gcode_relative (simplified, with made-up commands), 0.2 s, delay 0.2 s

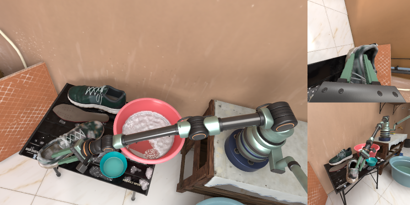R 730 195 566, 78 21 -59, 62 -31 72, 26. Camera 452 429 1401, -3 -58 -82, -97 -18 16

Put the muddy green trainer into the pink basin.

G91 G1 X0.0 Y0.0 Z0.0 A0.0 B0.0 C0.0 S17.0
